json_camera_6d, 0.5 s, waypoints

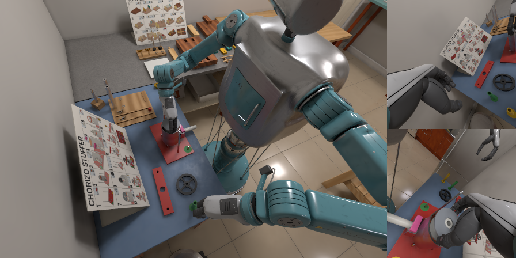R -101 -28 830, -12 55 83, 22 83 -52, 68, tips 16 6 124, 20 89 125, 4 88 125. L 53 229 504, -10 55 83, 99 6 8, 35, tips 15 -22 124, 21 -72 125, 4 -72 125. Base. Camera 840, 10 -55 -83
{"right": {"position": [-0.101, -0.028, 0.830], "rotation": [0.968, -0.126, 0.218, 0.224, 0.826, -0.518], "gripper": 0.068, "thumb": [0.016, 0.006, 0.124], "index": [0.020, 0.089, 0.125], "middle": [0.004, 0.088, 0.125]}, "left": {"position": [0.053, 0.229, 0.504], "rotation": [0.008, -0.832, 0.554, 0.995, 0.064, 0.082], "gripper": 0.035, "thumb": [0.015, -0.022, 0.124], "index": [0.021, -0.072, 0.125], "middle": [0.004, -0.072, 0.125]}, "base": [0.000, 0.000, 0.000]}

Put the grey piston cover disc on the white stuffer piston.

{"right": {"position": [-0.102, -0.025, 0.834], "rotation": [0.967, -0.122, 0.224, 0.222, 0.831, -0.510], "gripper": 0.053, "thumb": [0.017, 0.034, 0.121], "index": [0.020, 0.071, 0.124], "middle": [0.004, 0.076, 0.123]}, "left": {"position": [0.053, 0.229, 0.504], "rotation": [0.008, -0.832, 0.554, 0.995, 0.064, 0.081], "gripper": 0.035, "thumb": [0.015, -0.022, 0.124], "index": [0.021, -0.072, 0.125], "middle": [0.004, -0.071, 0.125]}, "base": [0.000, 0.000, 0.000]}
